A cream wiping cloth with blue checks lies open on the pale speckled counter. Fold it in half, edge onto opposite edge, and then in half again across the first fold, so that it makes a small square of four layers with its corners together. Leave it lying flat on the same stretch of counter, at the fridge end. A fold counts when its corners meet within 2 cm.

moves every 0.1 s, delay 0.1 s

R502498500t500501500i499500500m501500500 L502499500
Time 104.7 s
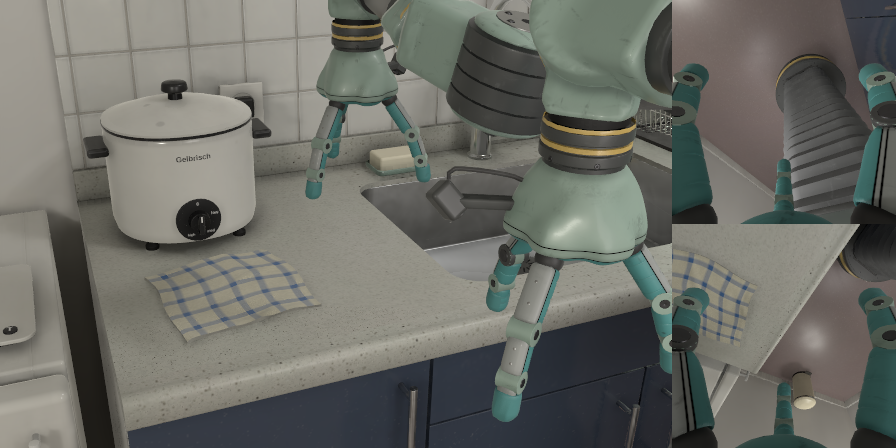C524 R508579473500600500535500406142t500418647i571541647m429541647e539534412 L542577371500600500464500593142t500582647i571459647m429459647e581520312

R496505503500502500500t500509500i492496500m508496500
R487516509500505500500t500512500i490494500m510494500
R479526515500508500500t500511500i491494500m509494500 L501499499
R475531518500509500500t500508499i491495499m509495499
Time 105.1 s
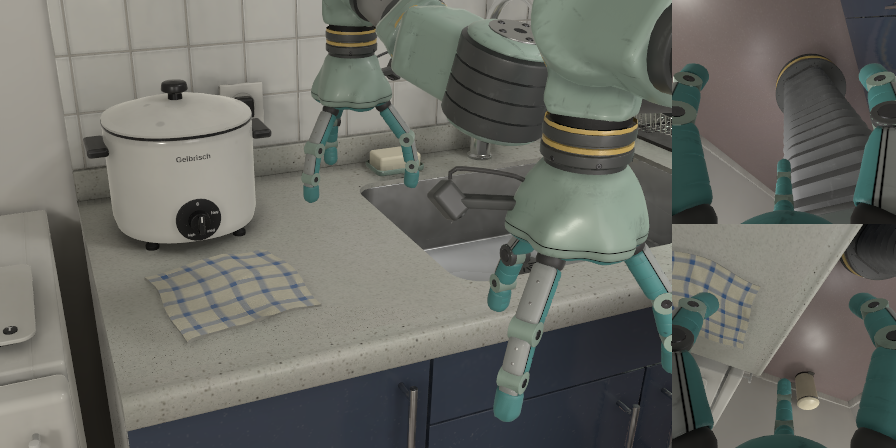C524 R504583475500600500531500405124t500430647i561535647m439535647e537539416 L542577371500600500464500593142t500582647i571459647m429459647e581520313

R474531518500510501500t500506500i491495500m509495500
R474531518500510501500t500505500i491495500m509495500
R475531517500510501500t500506500i490494500m510494500
R475531517500510501500t500507500i496498500m504498500
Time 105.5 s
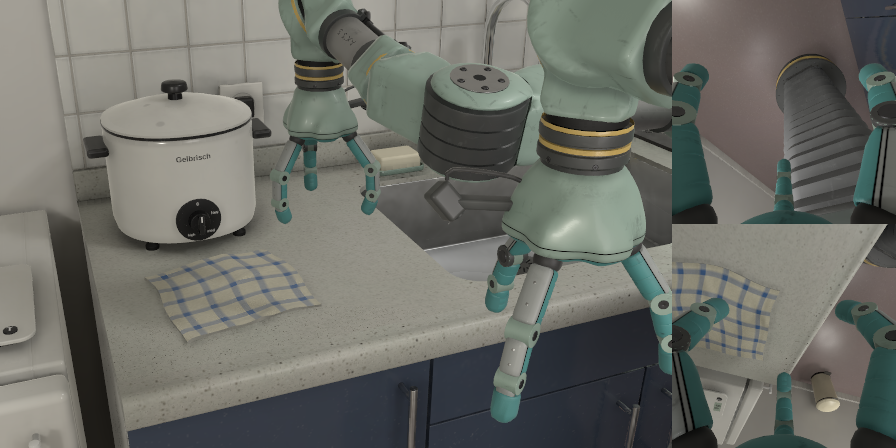C524 R494595482501600500520500402103t500437647i550529647m450529647e533551426 L542577371500600500464500593142t500582647i571459647m429459647e581520312

R475530517500510501500t500508500i496498500m504498500
R476530517500510501500t500508500i497498500m503498500
R478529515500509501500t500501500i493495499m507495499
R481528513500507501500t500512499i478487496m522487496
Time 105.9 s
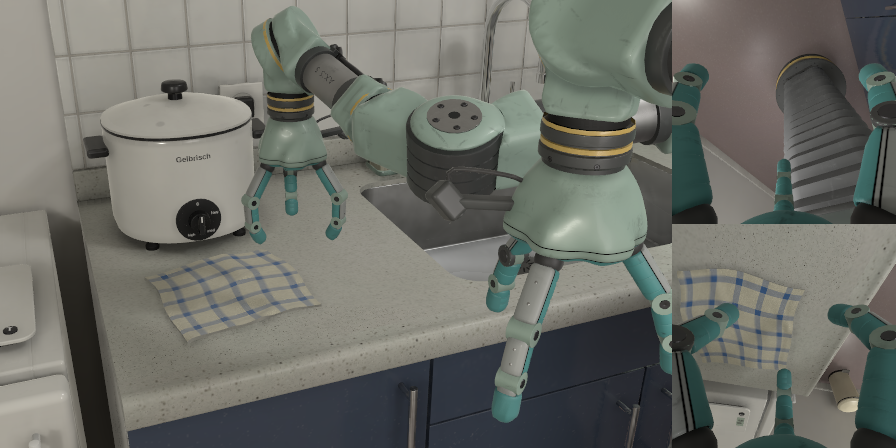C524 R485606488500600500508500400089t500446647i545526647m455526647e532562437 L542577371500600500464500593142t500582647i571459647m429459647e581520312

R484526511500506501500t500502500i501500500m499500500
R487525509500505501500i506504501m494504501
R489524508500505501500
R490524508500505501500
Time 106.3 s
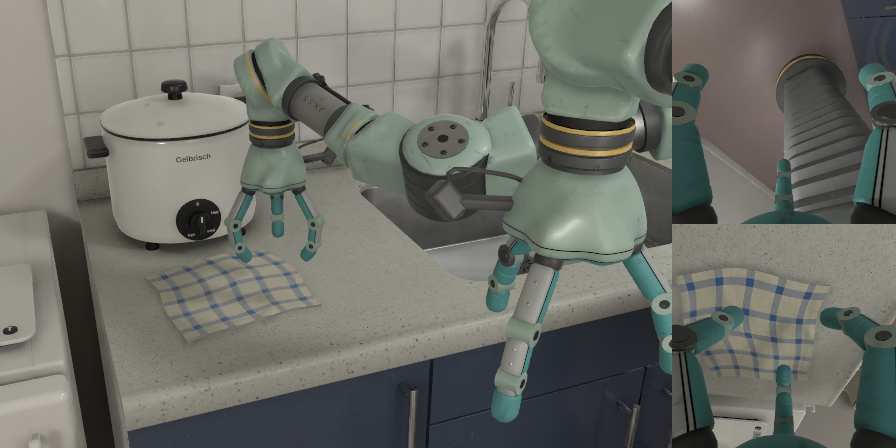C524 R480615492500600500501500400086t500448647i544525647m456525647e532569446 L542577371500600500464500593142t500582647i571459647m429459647e581520312

R493518506500504500500
R497510503
R500502501
hold
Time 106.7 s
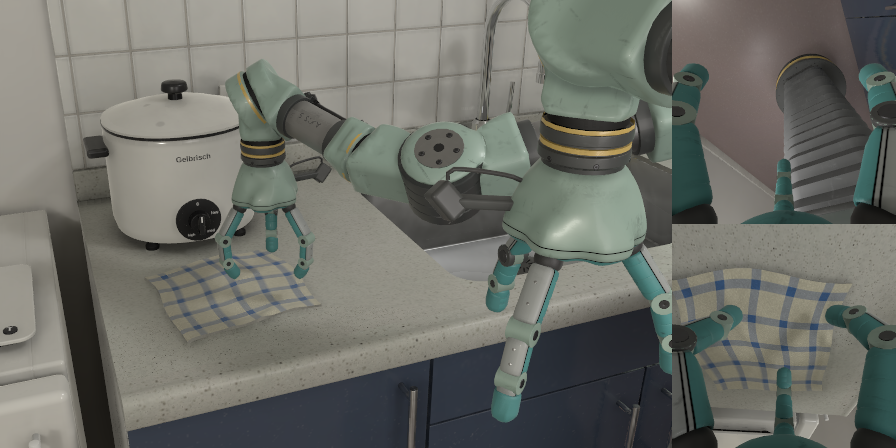C524 R477621494501600500498500400088t500448647i545526647m455526647e533571451 L542577371500600500464500593142t500582647i571459647m429459647e581520312

hold
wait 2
R502497499
R503495499
hold
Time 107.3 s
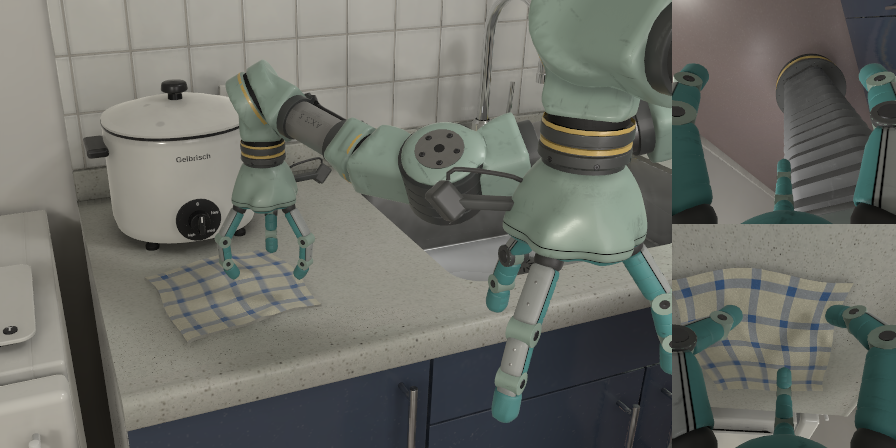C524 R477621494500600500498500400088t500448647i545526647m455526647e533571451 L542577371500600500464500593142t500582647i571459647m429459647e581520312

hold
hold
hold
R502508500500500501500
R502517501
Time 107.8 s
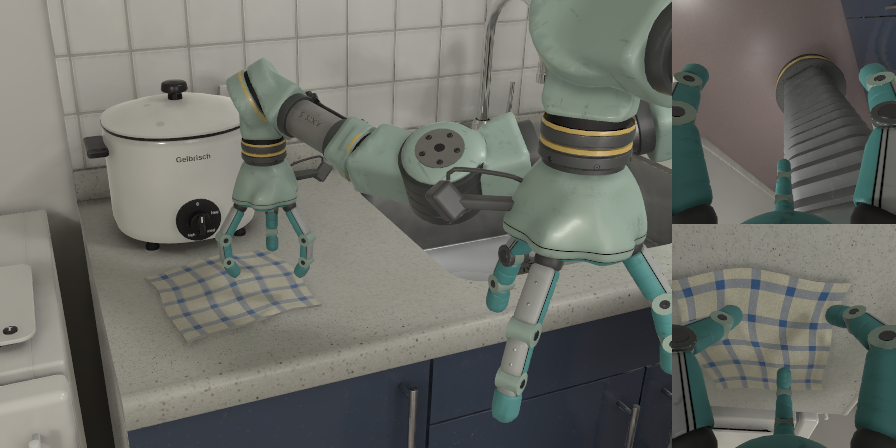C524 R478620494500600500498500400088t500448647i545526647m455526647e533571451 L542577371500600500464500593142t500582647i571459647m429459647e581520312

R502521501
R501518500
R501514500
R502511499
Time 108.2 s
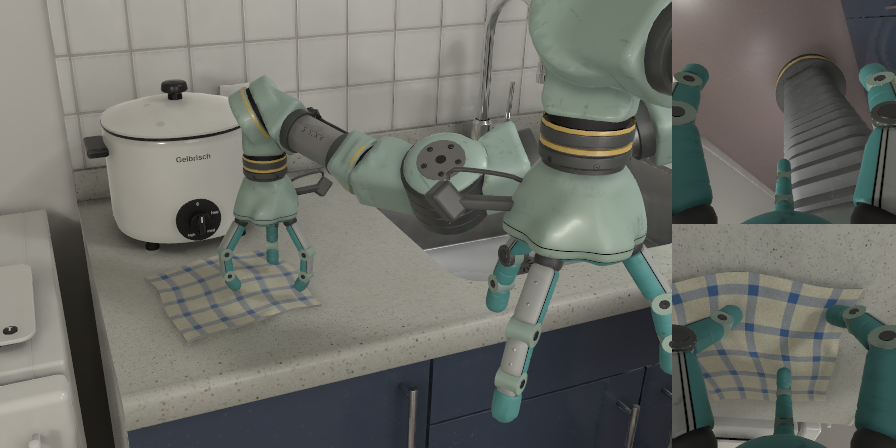C524 R478627494500600500498500400088t500448647i545526647m455526647e534576452 L542577371500600500464500593142t500582647i571459647m429459647e581520312

R502506499
hold
hold
R502500500
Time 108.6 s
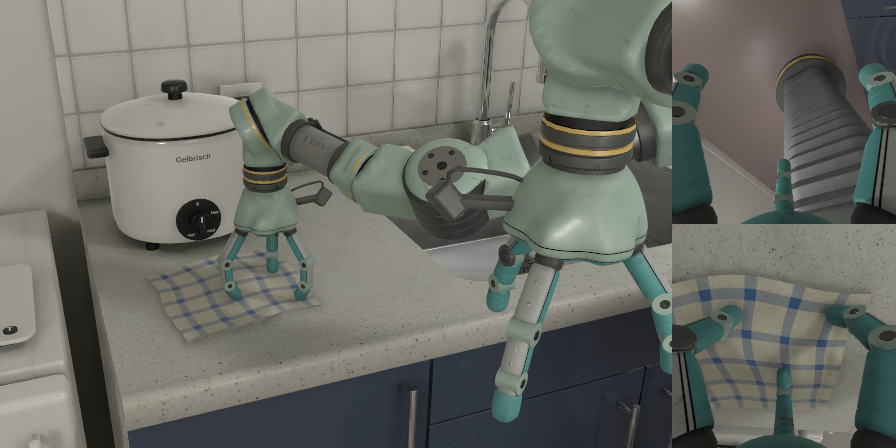C524 R478629494500600500498500400088t500448647i545526647m455526647e534577452 L542577371500600500464500593142t500582647i571459647m429459647e581520312

hold
hold
R517500501501500500500
R533499503
R545499504m500499500
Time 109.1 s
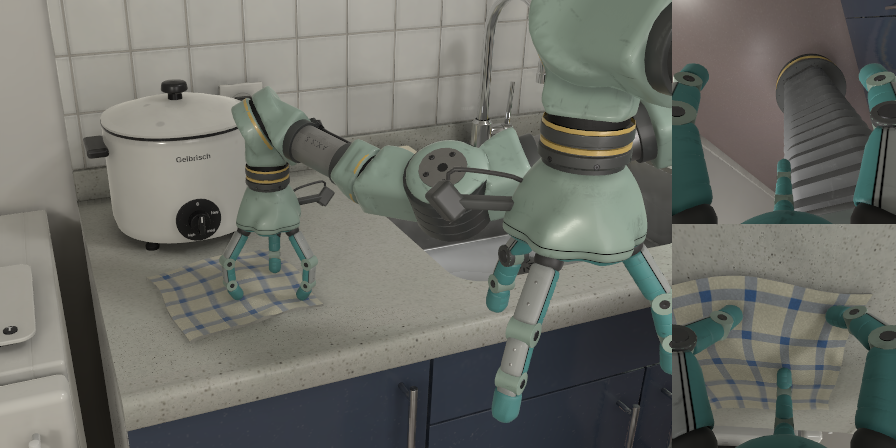C524 R481629495500600500498500400088t500448647i544527646m454526647e535579449 L542577371500600500464500593142t500582647i571459647m429459647e581520312

R549499504i501499500
R549500504
R549500505m501500500
R549500505
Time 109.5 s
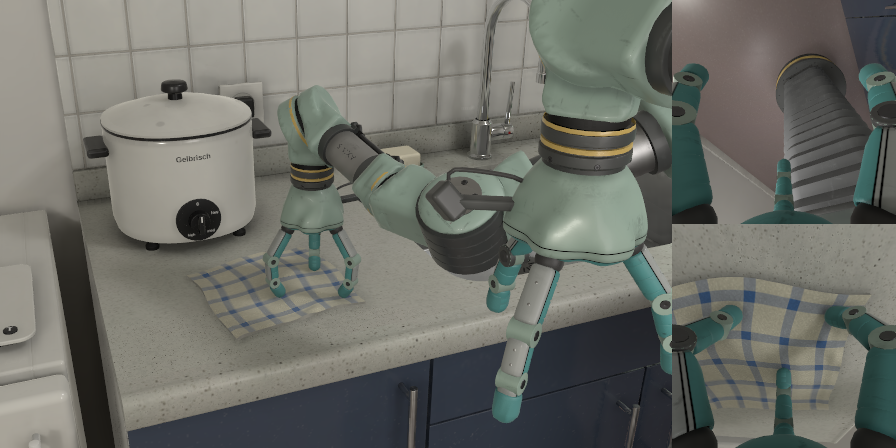C524 R497629496499600500498500400087t500448647i544526646m454526647e538582440 L542577371500600500464500593142t500582647i571459647m429459647e581520312

R547499504i502500501
R534497503i503500501
R518493501
R504485499
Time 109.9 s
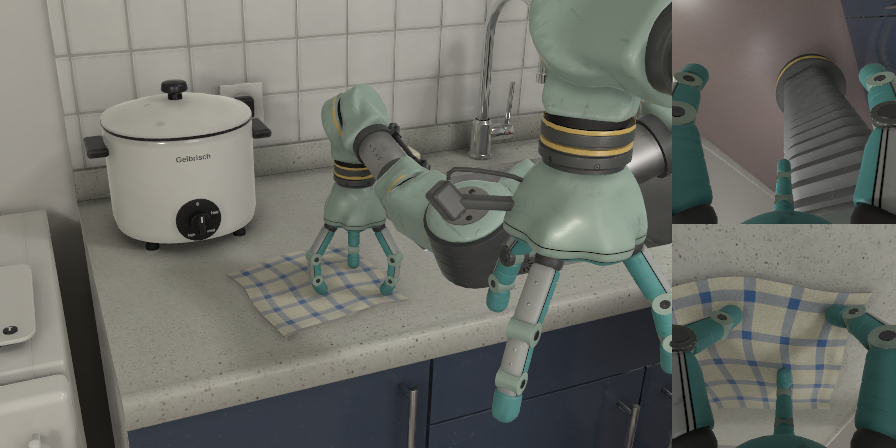C524 R509629497499600500498500400088t500448647i546526647m455526647e539582435 L542577371500600500464500593142t500582647i571459647m429459647e581520312

R497478498
R497480498i499500500
hold
hold
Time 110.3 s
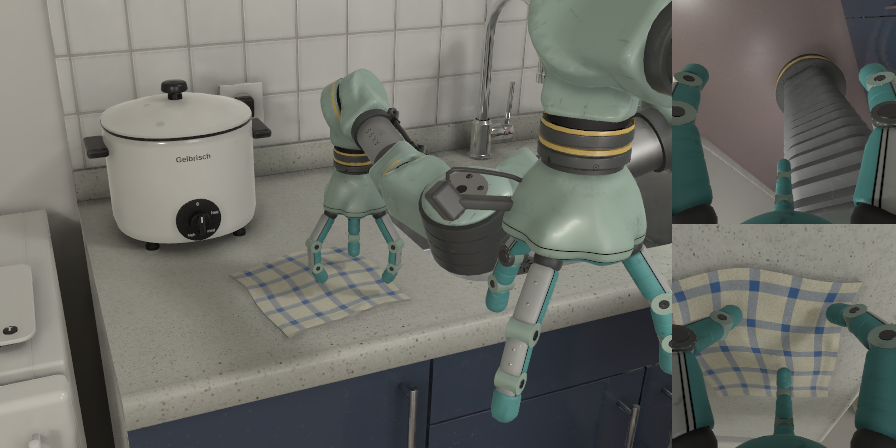C524 R508623497500600500498500400088t500448647i546526647m455526647e537578434 L542577371500600500464500593142t500582647i571459647m429459647e581520312

hold
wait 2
R492497496t500504500i497499500m503498500
R482496492t500512500i490495500m510494500
R474495489t500512500m510494500
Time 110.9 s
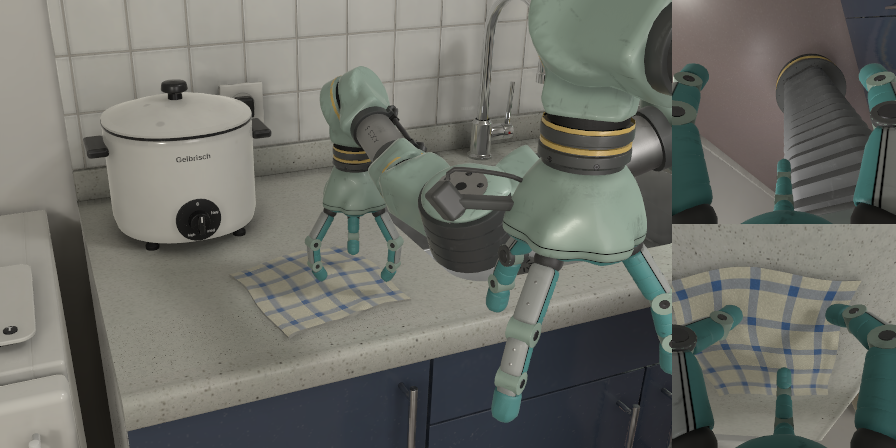C524 R506623496500600500498500400085t500450647i544525647m456525647e537577434 L542577371500600500464500593142t500582647i571459647m429459647e581520312

R472495489t500512500i490494500m510494500
R472496489t500512500i489494500m511494500
R473496489t500513500i489494500m511494500
R473496489t500512500i488493500m511494500
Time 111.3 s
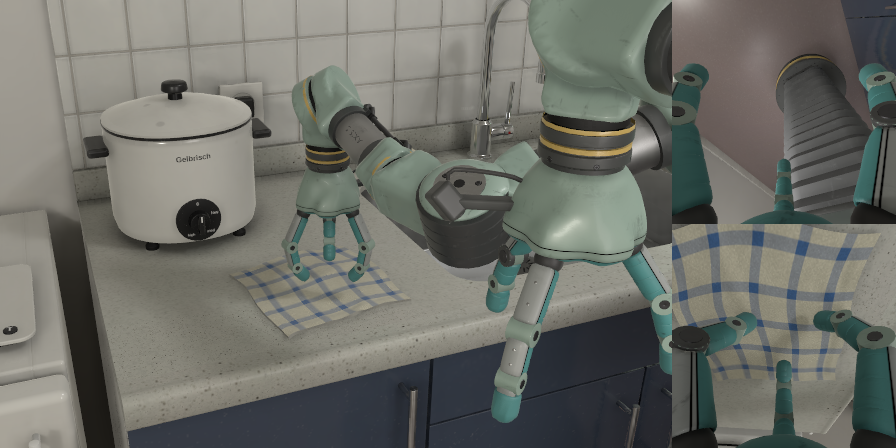C524 R496622493500600500498500400054t500466647i531518647m469518647e536577436 L542577371500600500464500593142t500582647i571459647m429459647e581520312

R473495489t500506500i494497500m505497500
R472495489t500504500i494497500m505497500
R473495489t500505498i494496497m506496497
R473495489t500501500i498498500m502499500
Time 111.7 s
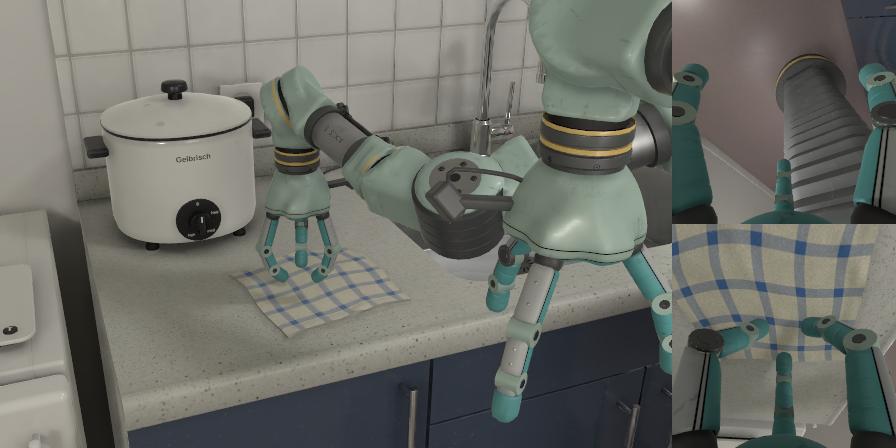C524 R486621489500600500498500400035t500476647i522513647m478513647e535575441 L542577371500600500464500593142t500582647i571459647m429459647e581520312

R473495488
R473495489i501501501
R475495489
R483496493
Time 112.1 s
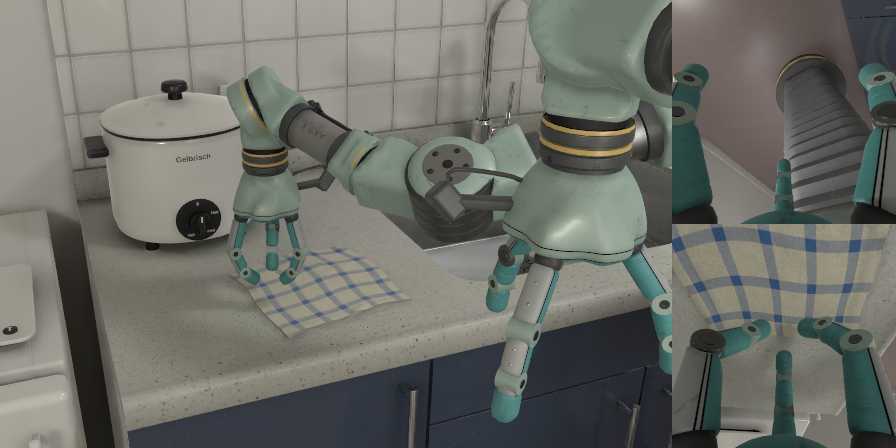C524 R476620486500600501498501400032t500476647i521512647m479512647e533572446 L542577371500600500464500593142t500582647i571459647m429459647e581520312

hold
hold
hold
hold
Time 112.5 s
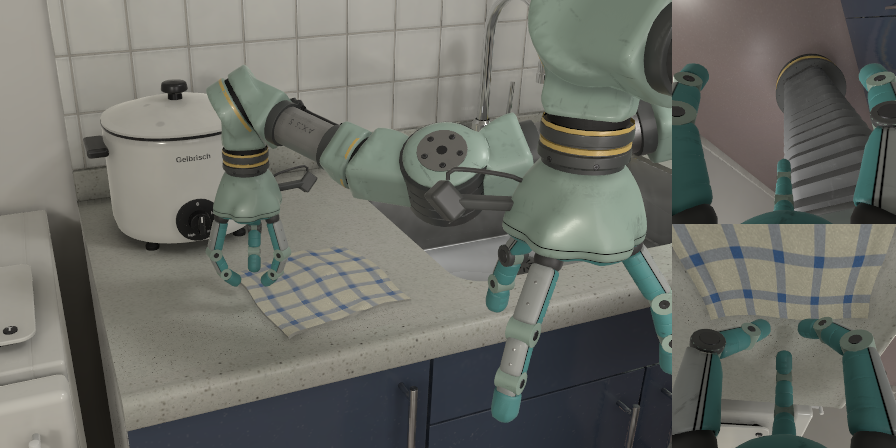C524 R473620485500600500498500400032t500476647i521512647m479512647e533570448 L542577371500600500464500593142t500582647i571459647m429459647e581520312

hold
R503508497499499500500
R503517496499498500500
R503522495
R503519497500498500500
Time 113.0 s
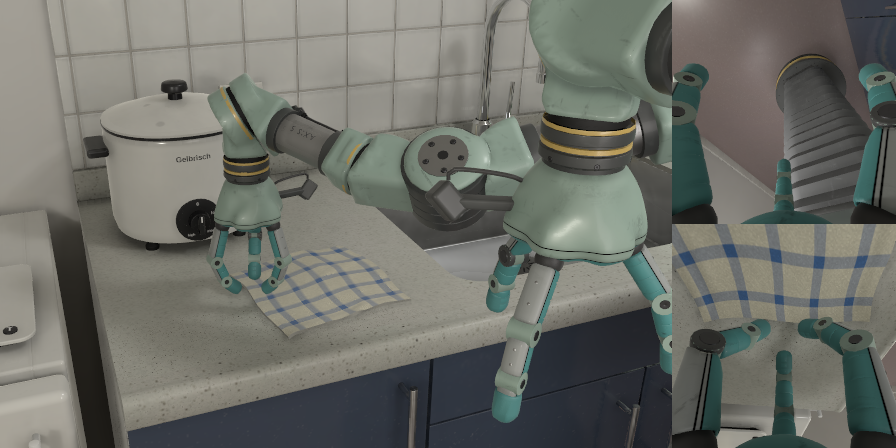C524 R473624484500600500499500400032t500476647i521512647m479512647e533572448 L542577371500600500464500593142t500582647i571459647m429459647e581520312

R502515498
R502511499
hold
R502502499
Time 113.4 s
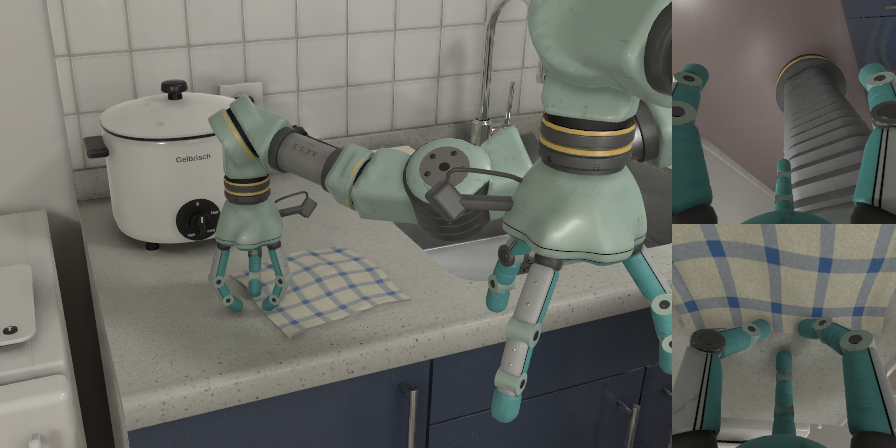C524 R473629483500600500500500400032t500477647i520512647m479512647e534575449 L542577371500600500464500593142t500582647i571459647m429459647e581520312

hold
Rt500499500 L501499500
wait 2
R503501500t500504500i496498500m505497499
R504501500
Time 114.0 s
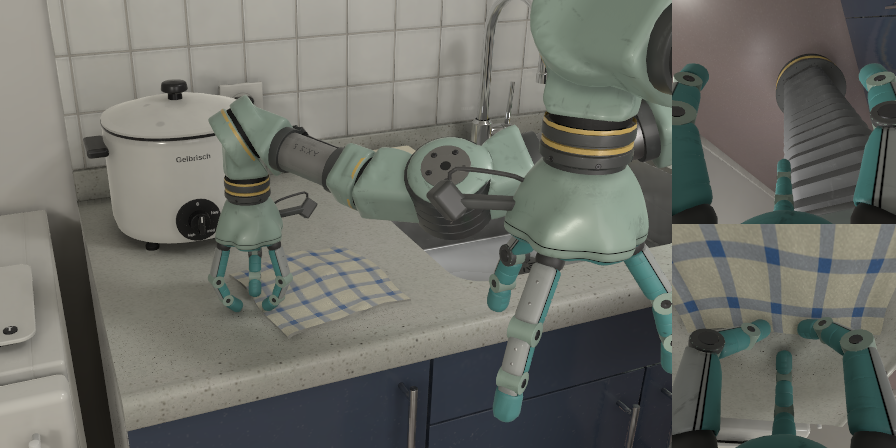C524 R473629483500600500500500400032t500476646i520512646m479512647e534575449 L542577371500600500464500593142t500582647i571459647m429459647e581520312

R504501501t500504500m504497500
R504501500t500504501i497498501m504498501
R505501500t500503501i498498501
R505501500t500504501i497497501m505497500
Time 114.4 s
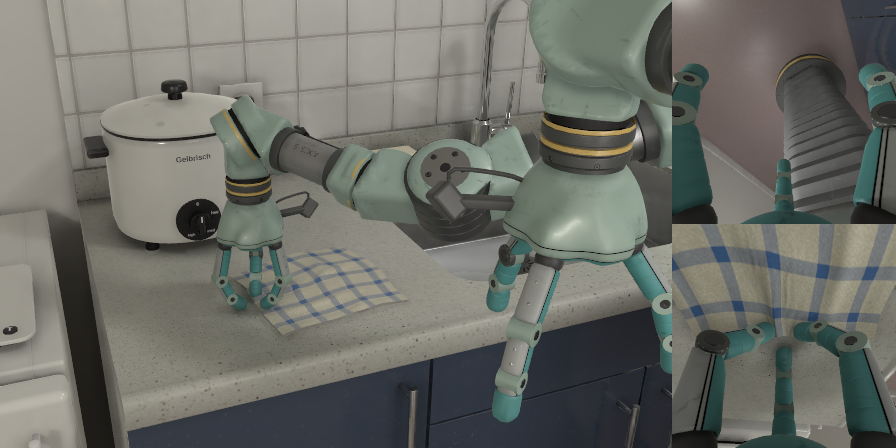C524 R473629484500600500500500400020t500483646i515510646m484509647e534576448 L542577371500600500464500593142t500582647i571459647m429459647e581520312

R505501500t500505500i496497500m505497499
R505501501t500505500i496497500m506497499
Rt500504500i497497500m505497500
R504501500t500504500i497497500m504498500
